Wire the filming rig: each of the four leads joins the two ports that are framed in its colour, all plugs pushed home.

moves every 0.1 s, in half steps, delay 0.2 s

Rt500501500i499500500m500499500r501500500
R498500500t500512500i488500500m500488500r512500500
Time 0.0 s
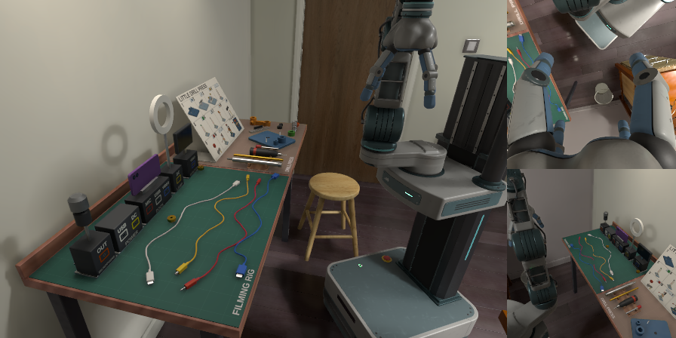C527 R588543435500600500530500405160t500407658i593500658m500593658r407500658e606516493

R494500499
R494500499t500511500i489500500m500489500r511500500
R496500498t500510499i490500499m500490499r510500499
Rt500511500i490500500m500489500r511500500
Rt500511500i489500500m500489500r511500500
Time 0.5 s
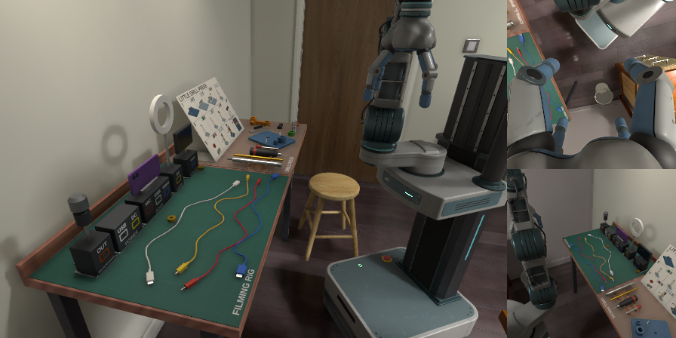C527 R587543434500600500530500405142t500420658i581500658m500581658r419500658e606516493

Rt500512500i489500500m500489500r511500500
Rt500511500i489500500m500489500r511500500
Rt500511500i489500500m500489500r511500500 B502500505
Rt500512500i489500500m500489500r511500500 B507500515
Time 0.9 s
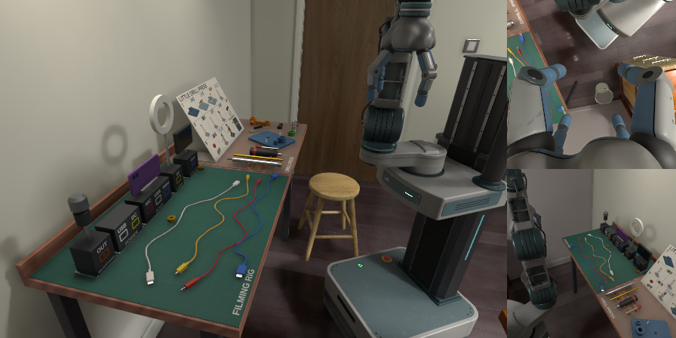C527 R587543434500600500530500405115t500434658i568500658m500568658r432500658e606516492

Rt500512500i489500500m500489500r511500500 B513500528
R500500498t500512500i489500500m500489500r511500500 B518501539
Rt500512500i488500500m500488500r512500500 B522501549
R502500498t500512500i488500500m500488500r512500500 B525501557
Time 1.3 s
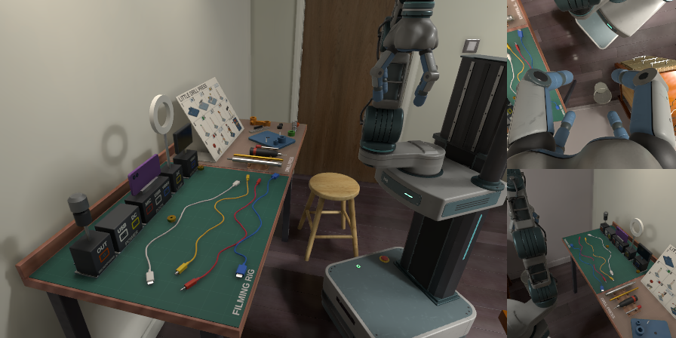C527 R587543429500600500535500406088t500448658i556500658m500556658r444500658e602516487

Rt500513500i487500500m500487500r513500500 B529502564
Rt500506500i487500500m500487500r513500500 B532502571
Rt500505500i494500500m500494500r506500500 B534502574
Ri494500500m500494500r506500500 B535503576
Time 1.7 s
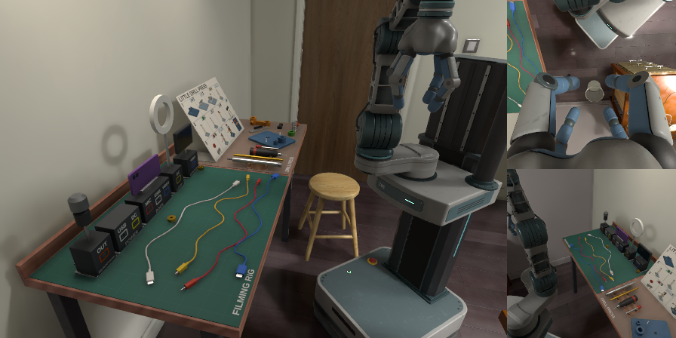C527 R590543412500600500552500414059t500463658i542500658m500542658r458500658e594516471

Rt500506499i494500498m500494498r506500498 B536503578
Rt500501500i497500500m500497500r503500500 B536503576
Rm500499500r501500500 B534502571
Rt500498500 B532502568
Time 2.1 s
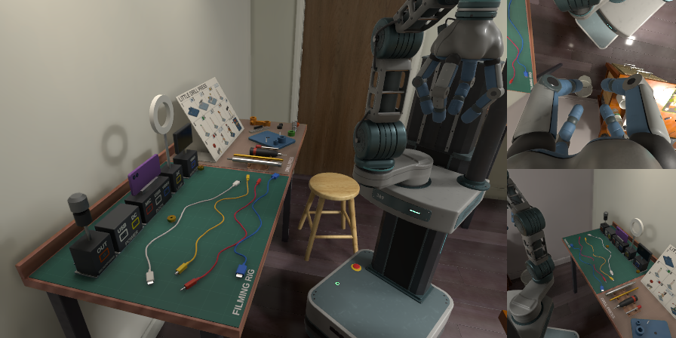C527 R598543391500600500570500429047t500468657i534500657m500534657r466500657e588516449

B529502563
B525502556
B521501545
B517501535
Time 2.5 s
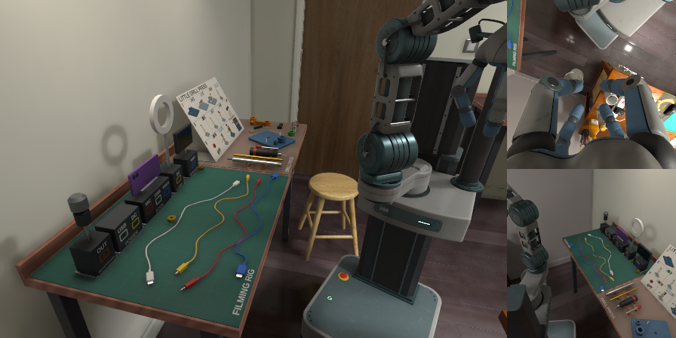C527 R608543375500600500583500445048t500467657i534500658m500534658r466500658e587516431

B512501525
B506501514
R498500502 B503501502
B504501491
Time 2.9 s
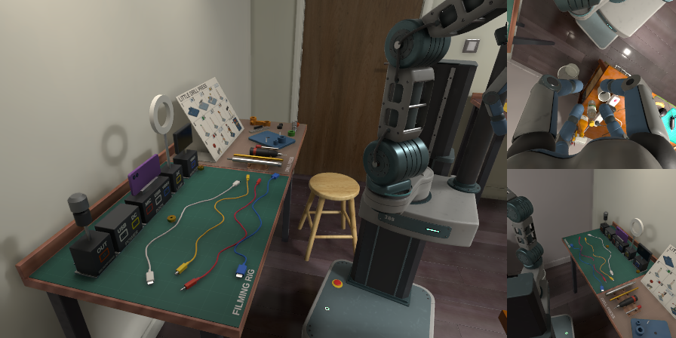C527 R614543368500600500588500453048t500466657i534500658m500534658r466500658e587516423

B510500479
R498500498 B516500465
B521500453
B526499443
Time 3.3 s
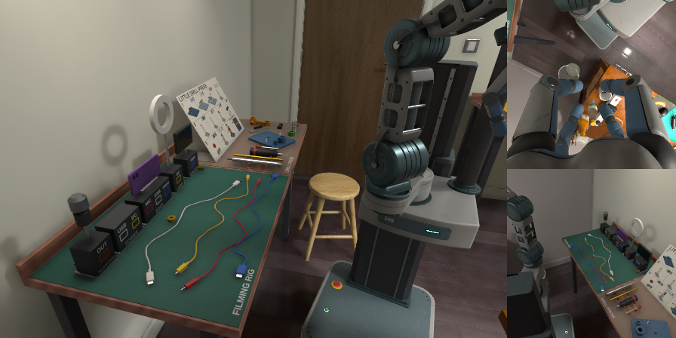C527 R609543366500600500586500450048t500466657i534500658m500534658r466500658e583516422

R498500500 B530499434
B533498427
B535498422
B537497418
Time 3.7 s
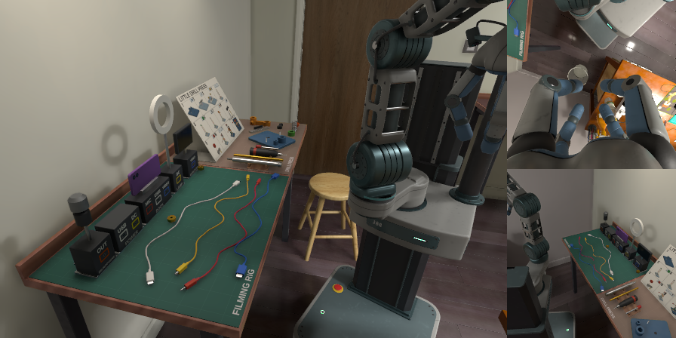C527 R586543360500600500577500436048t500466657i534500658m500534658r466500658e569516419

B537497417
B537497419
B536497423
B534497428
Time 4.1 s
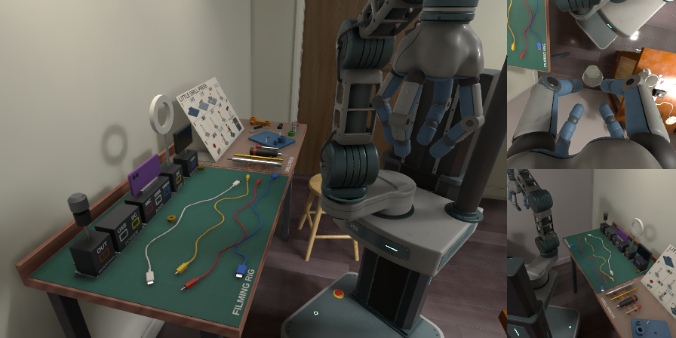C527 R553543358500600500560500420048t500466657i534500658m500534658r466500658e550516420

B531497434
B527498444
B522498455
B517498466
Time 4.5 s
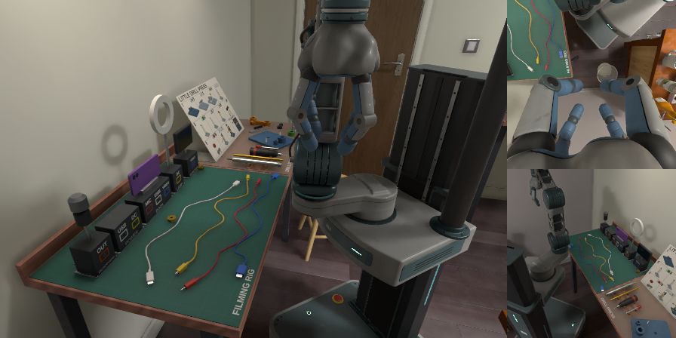C527 R524543363500600500541500409048t500466657i534500658m500534658r466500658e535516424

B512499476
B506499489
R504500498
hold
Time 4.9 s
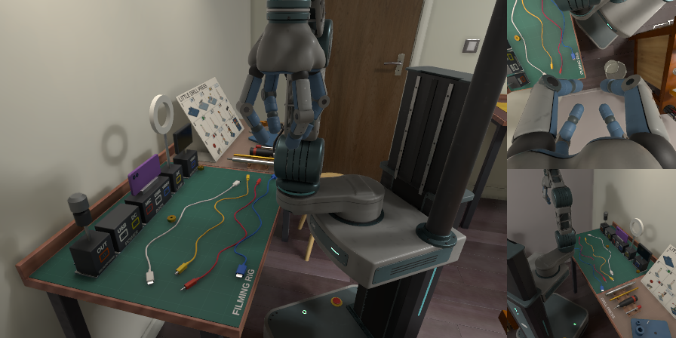C527 R511543367500600500533500405048t500466657i534500658m500534658r466500658e529516426

hold
hold
hold
R498502500 B500500500
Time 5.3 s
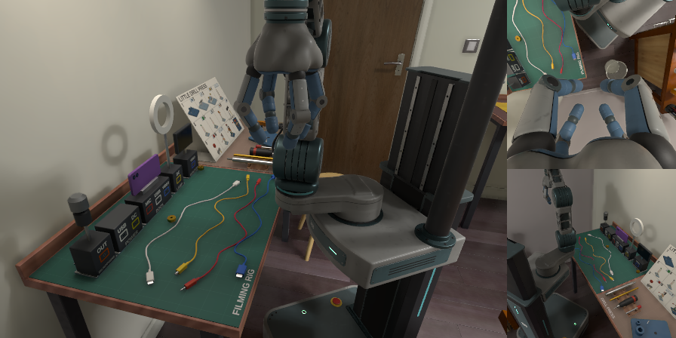C527 R512543367500600500533500405048t500466657i534500658m500534658r466500658e529516426

R488514505
R475528513
R458544523500498500500
R445558530
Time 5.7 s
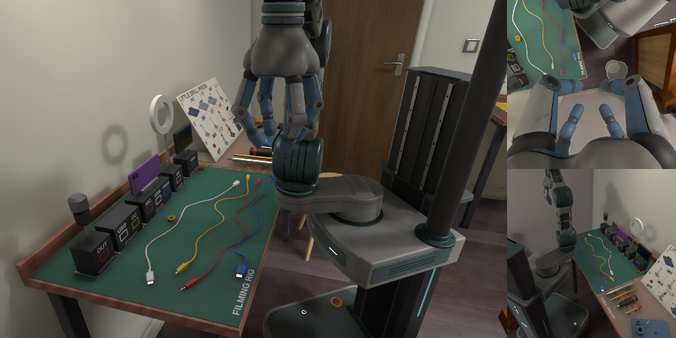C527 R509546368500600500533500405048t500466657i534500658m500534658r466500658e530516428

R439566533500498500500
R437568533498496502500
R437570533
R435570533500498500500
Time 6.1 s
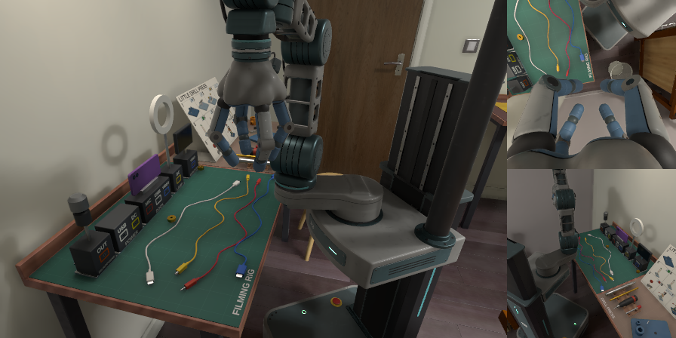C527 R497560374500600500535500406048t500466657i534500658m500534658r466500658e530516435

R435570533500498500500
R437570531
R439568533498498502500
R441562530498496502500
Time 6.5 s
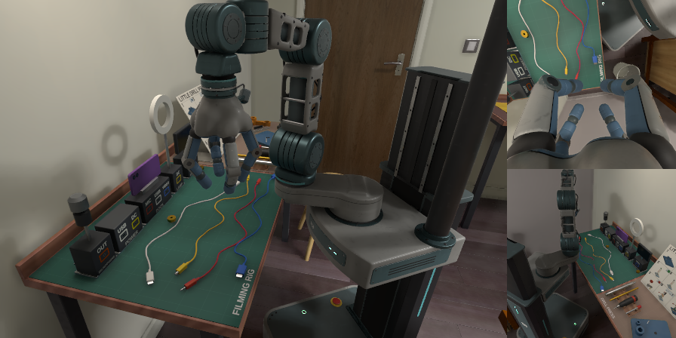C527 R484575381500600500536500407048t500466657i534500658m500534658r466500658e529516436

R454550523
R469534515
R485516508
hold
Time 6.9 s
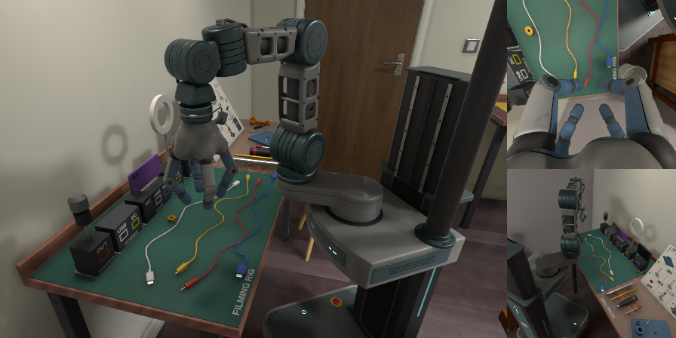C527 R474586386500600500538500407048t500466657i534500658m500534658r466500658e526516436

R500500500
hold
R498502500t500501500i498500500m500499500r501500500
R486514501502494500500t500506498i490500497m500490497r510500497
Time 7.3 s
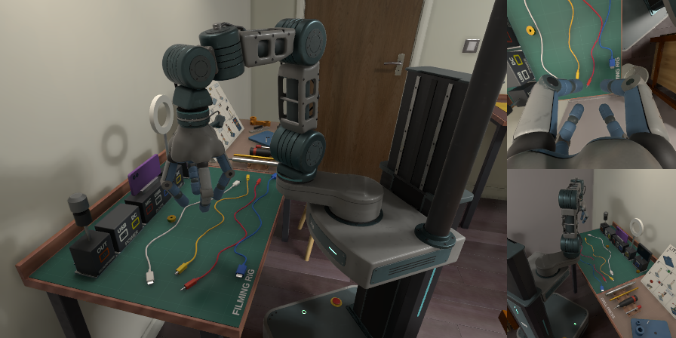C527 R473587387500600500538500407048t500466657i534500658m500534658r466500658e526516436

R470530503502486500500t500503500i497500500m500497500r503500500
R450550503502476500500t500507498i488500496m500488496r512500496
R436564505500470500500t500498501i501500501m500501501r499500501
R428574506500468500500t500499501i502500501m500503501r497500501
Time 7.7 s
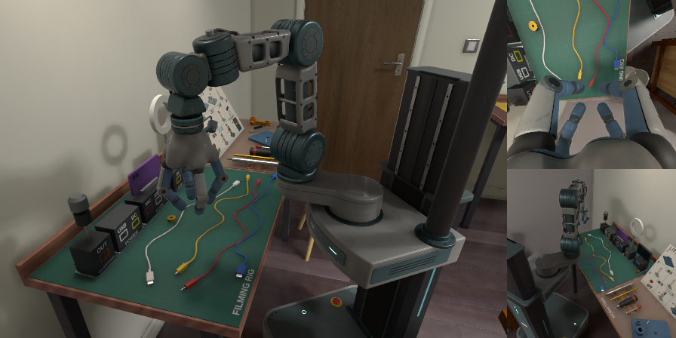C527 R467593387500600501547501412038t500471657i528500657m500528656r472500656e521517433

R426576506500466500500
R428578506502466502500r497500501
R432580507502466502500i502500500
R438582507500466502500
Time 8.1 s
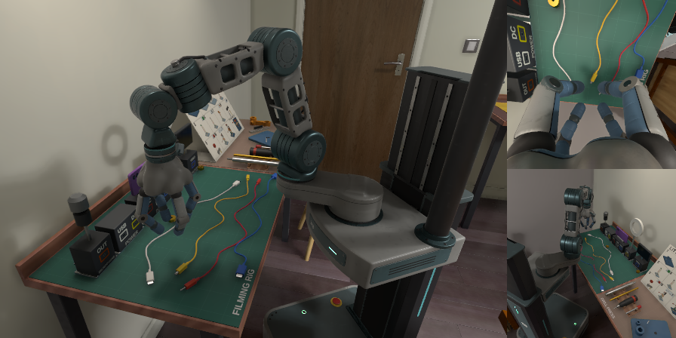C527 R452609389501600502567501425041t500470658i529500658m500530657r470500657e508521426

R444580506500468502500
R458566502500474502500
R472546501500482504500
R486522501500490504500
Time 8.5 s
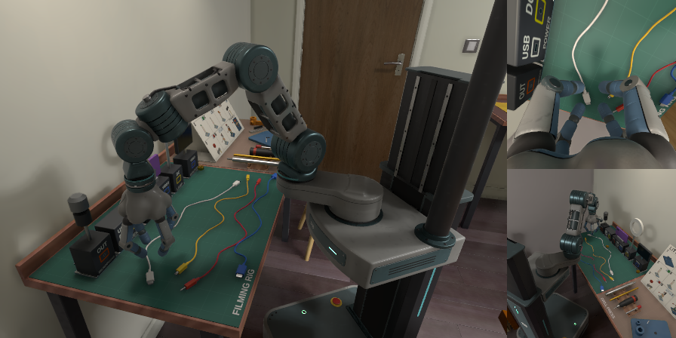C527 R440625390501600502582501442042t500470658i531500657m500531657r470500657e497529421

R494506501
hold
hold
R501504494500496500500
R503510488500490500500
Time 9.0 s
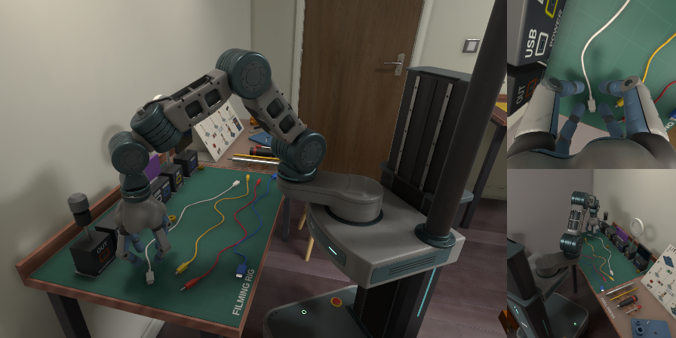C527 R438628390499600502584502446042t500470658i531500657m500531657r470500657e495530420

R502516484500486500500
R502518484500486500500
R501520488500490500500
R501520494500494500500
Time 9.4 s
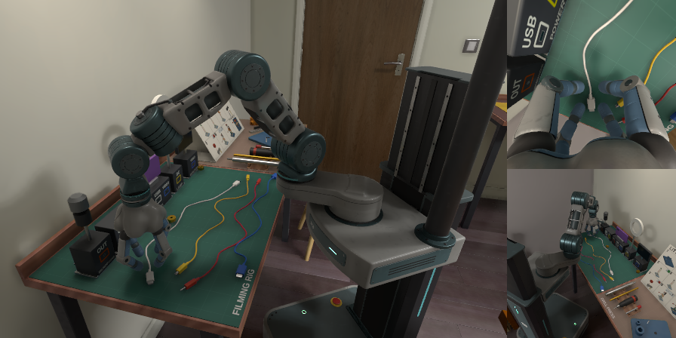C527 R439630387499600502588502452042t500470658i531500657m500531657r470500657e494531418

R500520498
R500518500
R500512500
hold
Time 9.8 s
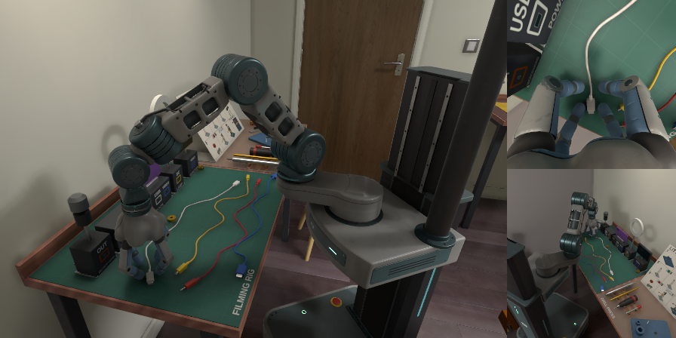C527 R439635386499600502590502456042t500470658i531500657m500531657r470500657e493533417

hold
R500500500t500511500i489500500m500489500r511500500
Rt500503499i496500499m500496499r504500499
Rt500505498i493500498m500493498r507500498
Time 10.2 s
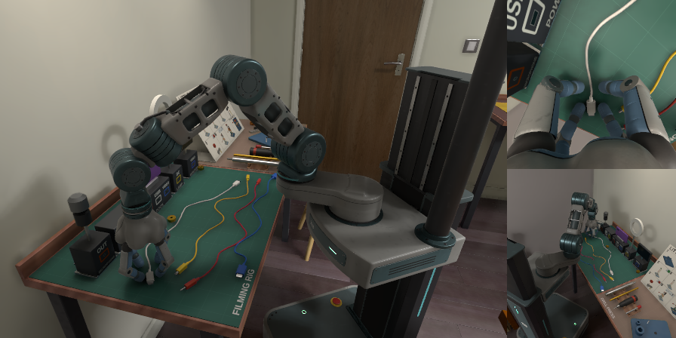C527 R439635386499600502590502456041t500470658i530500657m500530657r470500657e493533417

R500502502t500504498i493500497m500493497r507500497
Rm500494498
Rt500501502i499500502m500499502r501500502
R500500500t500501502i500500502m500505502r495500502
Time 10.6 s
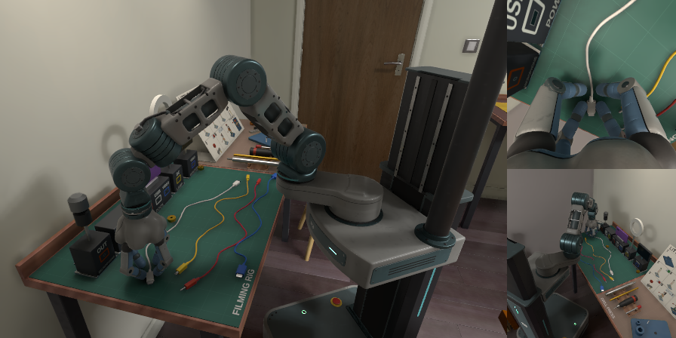C527 R439636386499600502590502456025t500478656i522500655m500522655r479500656e493533417

Rt500499501i502500502m500503501r497500501
Rt500501499i498500499m500498499r502500499
Rt500504498i495500498m500493498r507500498
hold
Rt500503499
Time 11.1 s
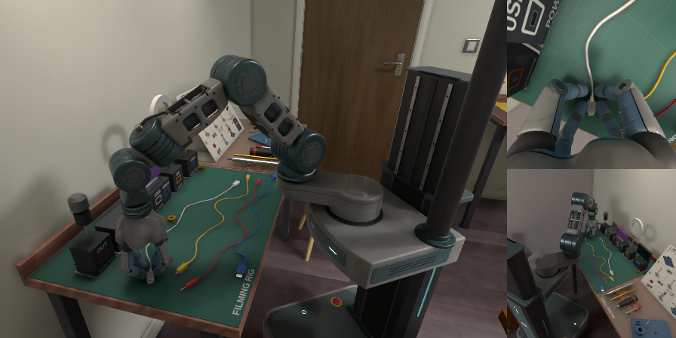C527 R439635386499600502590502456023t500480657i519500656m500522656r479500656e493533417

R500498500
R500486500
R500470500
R500454500
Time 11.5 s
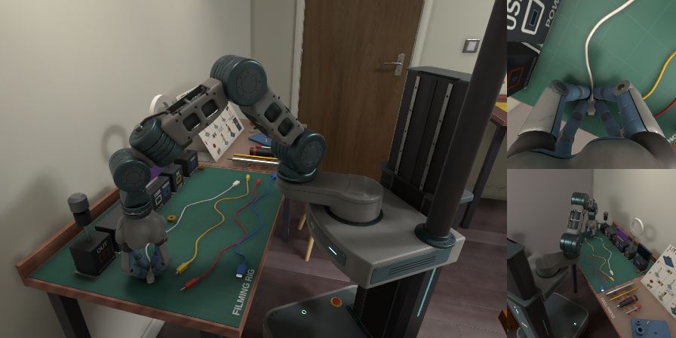C527 R439634386499600502590502456019t500482656i516500655m500521656r480500657e493533417

R500450500
R500466500
hold
hold
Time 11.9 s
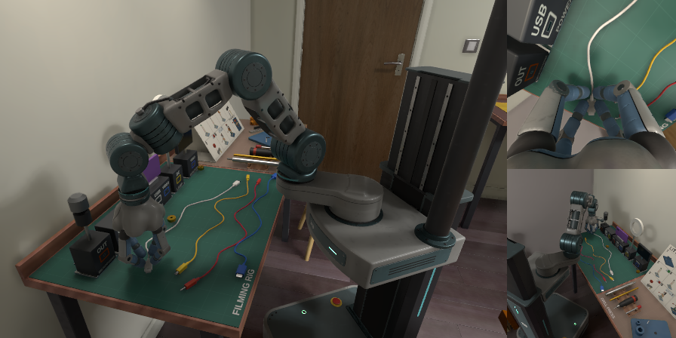C527 R439626386499600502590502456019t500482656i516500655m500521656r480500657e496530418

hold
R506500501500506500500e503504508
R515500504500516500500
R525500507498526500500
R533500507498532500500
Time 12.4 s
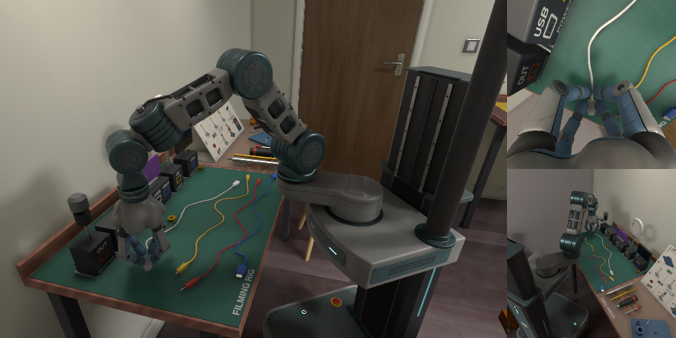C527 R440626386499600503588502453019t500482656i516500655m500521656r480500657e497530420

R537500508498536498500
R537500510498536498500
R535500510500538498500
R537500508500538500500
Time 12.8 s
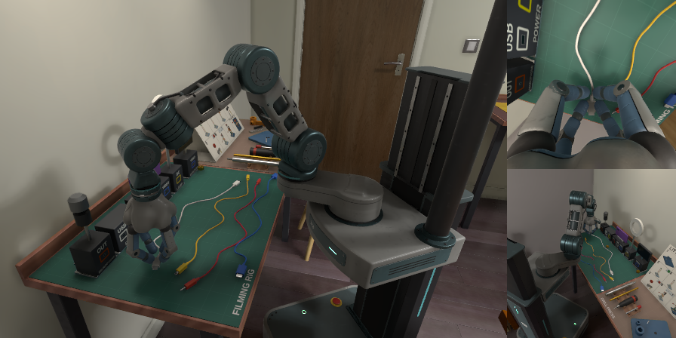C527 R447626388500600501574501433019t500482656i516500655m500521656r480500657e501527423

R537502508498538500500
R535504510498536500500
R531506509500536500500
R529510505500534498500
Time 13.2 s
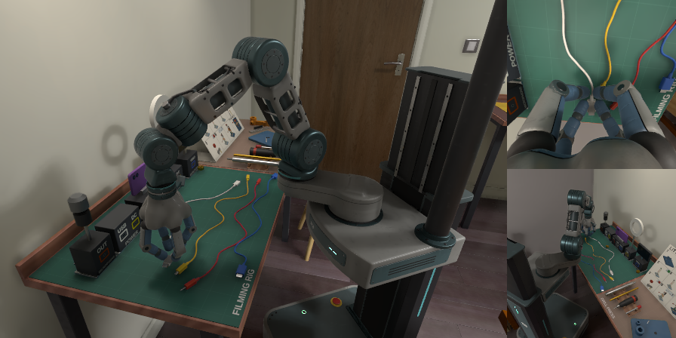C527 R455626390500600500553501415019t500482656i516500655m500520656r480500657e506524426

R521512504498526498500
R513512505498518500500
R506508501500510500500
R502502500
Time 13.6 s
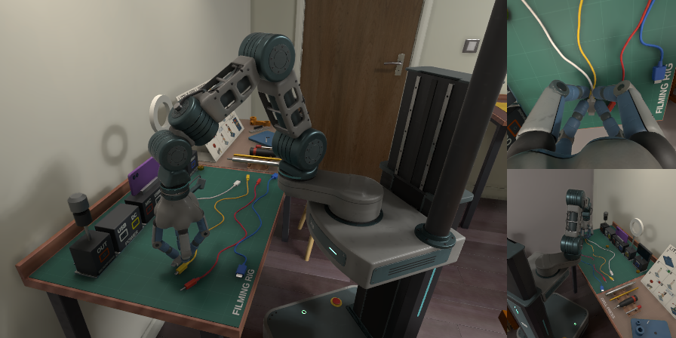C527 R460628391500600500533500406019t500482656i516500655m500520656r480500657e508522427

hold
hold
hold
R498510500
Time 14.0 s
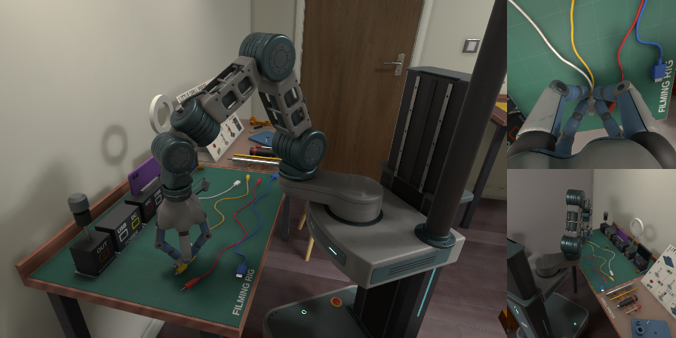C527 R460629391500600500531500405019t500482656i516500655m500520656r480500657e508522426

R498518500
R498518500
R500514500
R500510502492500505500t500498500i502500500m500499499r502500499
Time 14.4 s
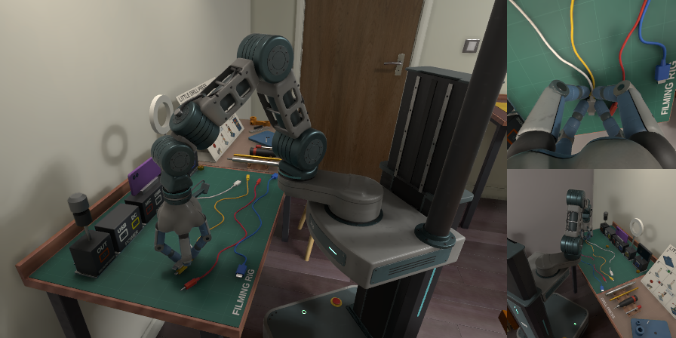C527 R460632391500600500531500405019t500482656i516500655m500520656r480500657e507523425

R502508504487500507500t500494501i507500501m500503500r497500500
R505506508485500508500t500492502i510500502m500506501r494500501
R503506506487500507500t500493502r494500501
R503506506488500505500t500496501m500505501r495500501
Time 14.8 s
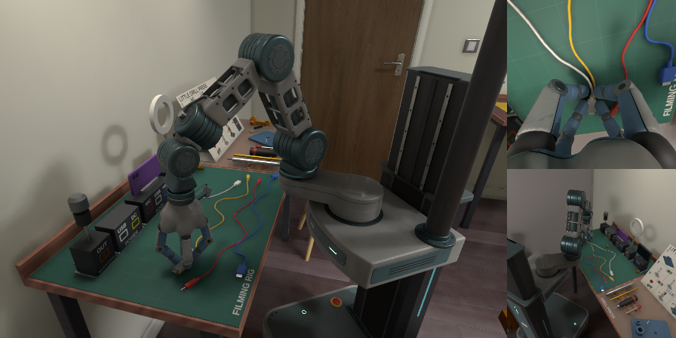C527 R460633392496600493531494405026t500478656i521500656m500523656r477500657e508523429

R505504506492500503500m500502501
Rr499500500
hold
R500500500
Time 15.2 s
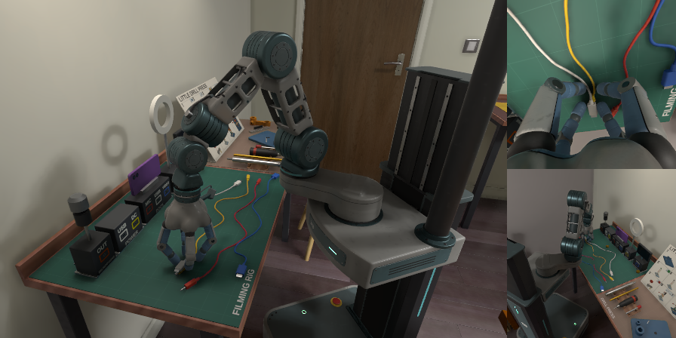C527 R461634393493599487531490405034t500474657i526500657m500527658r473500658e510522432

hold
Rt500506500i495500501m500493500r506500500
R500502500500494500500t500512500i489500501m500487500r512500500
R500504500500490500500i489500500r512500500
R500502500500492500500t500504498i493500497m500492496r507500497
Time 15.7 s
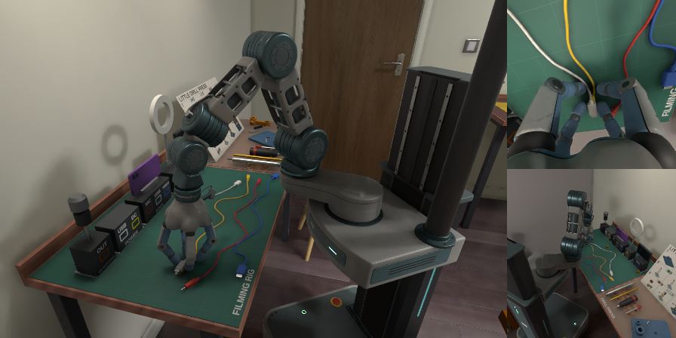C527 R461634393493599487531490406029t500476658i524500658m500525658r475500658e510522432

R500500500t500510495i484500492m500480490r519500491
Rt500515492i477500487m500471484r528500485
R500500500t500516492i478500487m500469483r529500484
Rt500512494i480500489
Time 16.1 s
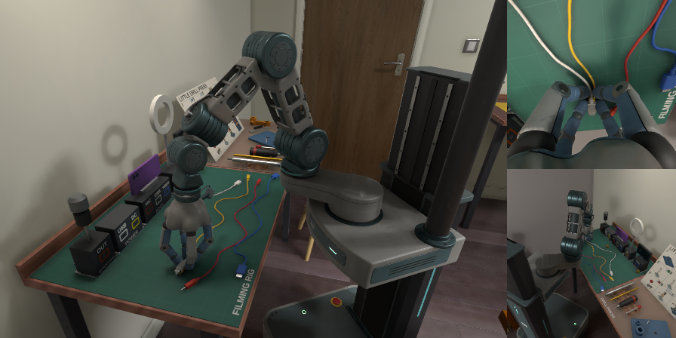C527 R461634392494599486536489407016t500486655i513500655m500522659r479500658e509522432

Ri481500489m500470484
hold
hold
hold
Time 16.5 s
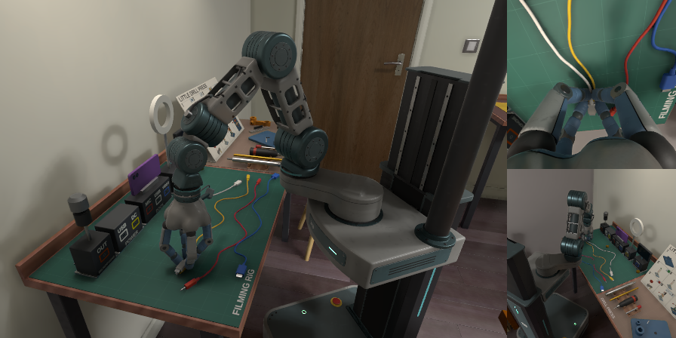C527 R461634392494599486536489407013t500489655i511500655m500521659r479500658e509522432

R500492500
R500480500
R500470500
R500468500
